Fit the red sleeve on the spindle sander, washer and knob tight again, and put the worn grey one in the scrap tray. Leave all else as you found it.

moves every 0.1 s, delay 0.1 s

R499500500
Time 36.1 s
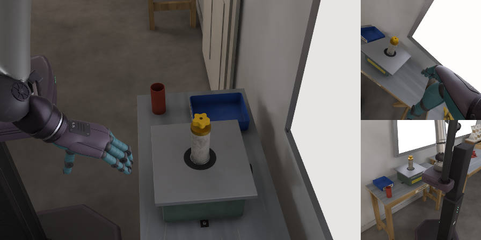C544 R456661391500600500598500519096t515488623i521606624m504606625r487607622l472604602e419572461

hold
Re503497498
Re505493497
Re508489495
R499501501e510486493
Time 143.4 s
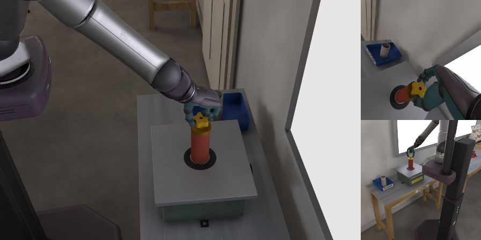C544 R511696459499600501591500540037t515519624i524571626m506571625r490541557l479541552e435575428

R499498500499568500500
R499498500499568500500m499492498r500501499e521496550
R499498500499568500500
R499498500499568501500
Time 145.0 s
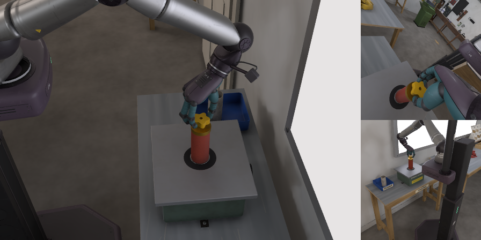C544 R511696459500600500411500455037t516519624i524571626m506571625r490542556l478541551e463595454

R500498500500512500500t500498500i500502500m500502500
Rt500496500i500504500m500504500
Rt500493500i499510500m500509500r500499502l500499501
Rt500495500i500508500r500497503l501498505
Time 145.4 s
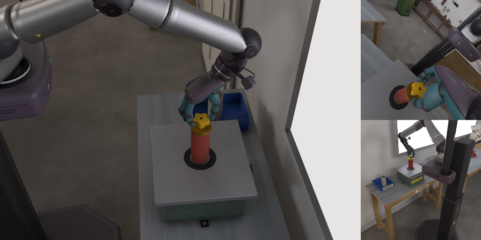C544 R511695459500600500403500475043t515516624i524573626m506573626r490542556l478541551e464598451

Rt500499500r500499506l500499504
Ri500501500m501501500r500499504l500499503
R499500500501498500500r500500503l500500503
R499500500501493500500r500500502
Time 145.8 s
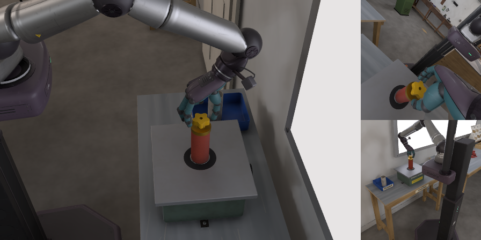C544 R511695459500600500403500475054t515512624i524581626m506581626r490540561l478540555e464599451

R499500500500484499500r500500502l500501503
R499499500500466499500r500500502l501500502
R499499500500449499500r500500502
R498499500500437500500r500500502
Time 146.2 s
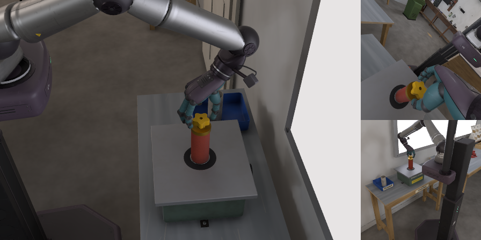C544 R511695459500600501409500459053t515513624i524581626m507581626r490540564l478540559e464597452

R499499500499432500500l500499501
R499499500499431499500
R499499500500430499500
R499499500500430499500
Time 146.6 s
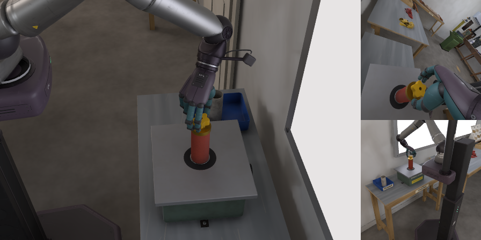C544 R511696459500600501461501408053t515513624i524581626m507581626r490540566l479539560e459587455

R499499500500430500500
R498499500499430499500
R498499500500430499500
R498499500500430499500
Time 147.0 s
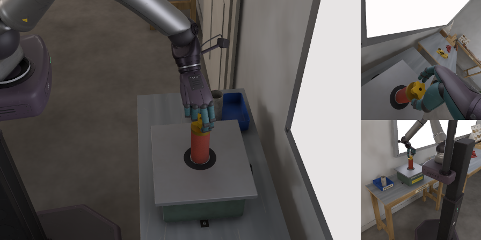C544 R512695459500600501540500408053t515513624i524581626m507581626r490540566l478539560e449577451

R498499500500430500500
R497500500500430500500
R496500500500430500500
R496500499501430500500
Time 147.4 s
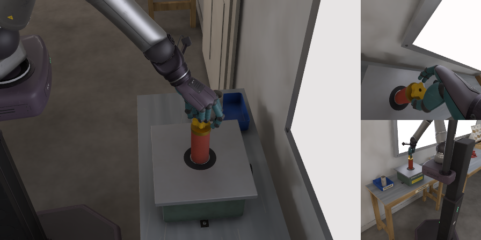C544 R512695460500600500594500466053t515513624i524581626m507581626r490540566l478539560e440571444

R496500499501430500500
R497500498501430499500e494525453
R498500497501430499500
R499499497501430499500
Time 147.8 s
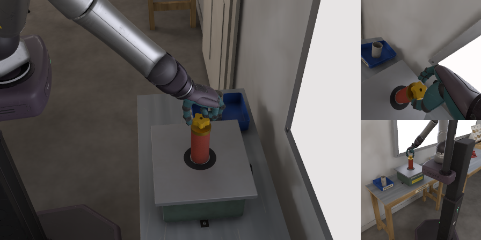C544 R511696460500600500589501545053t515513624i524581626m507581626r490540566l478539560e435575429

R499499497501431500500
R498500497500431500500
R498500497500431500500
R499500498500430500500
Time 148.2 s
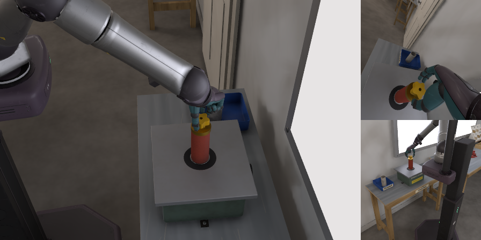C544 R511695460501600500529500596053t515513624i524581626m507581626r490540566l478539560e441585422

R500500498500430501500
R500500499500430501500
R500499499499433501500t500505500i500495500m500494500
R499499500499445501500
